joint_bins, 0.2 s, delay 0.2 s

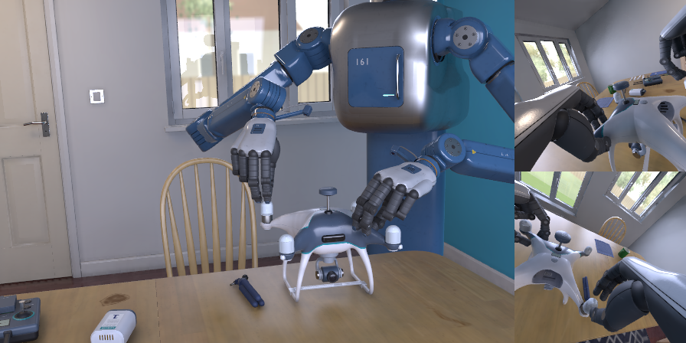R joints 42 40 -53 124 33 -84 46, 648 -113 973, 1 0 -100, 96 29 1, 25, tips 21 44 177, 33 91 178, 9 90 178, -14 57 93, -30 56 85. L joints 3 42 -26 126 10 -44 52, 656 167 921, 39 -36 -85, -90 4 -43, 26, tips 21 -42 176, 34 -92 178, 9 -86 178, -14 -60 82, -31 -58 74. Torso joints 449. Camera 1795 621 1283, -82 -54 -18, -54 84 -4

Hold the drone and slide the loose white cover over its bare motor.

128 128 128 128 128 128 128 33 128 128 128 128 127 128 128 128 128 128 128 128 128 128 128 128 128 128 128 128 128 128 22 128 128 128 128 128 128 128 128 128 128 128 128 128 128 128 128
